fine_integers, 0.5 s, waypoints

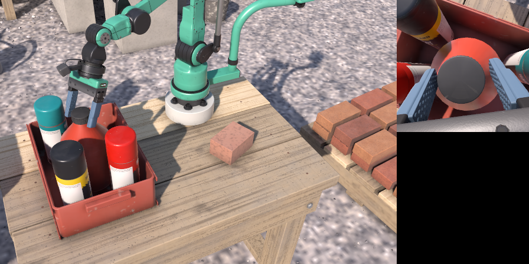R 152 -337 197, 24 -39 -89, -85 -53 0, 54. Camera 895 -444 782, -67 36 -66, 44 90 4
15173,-33707,19735,24879,-13798,6072,5424

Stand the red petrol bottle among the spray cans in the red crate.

14458,-32077,23666,24930,-13826,5962,7600
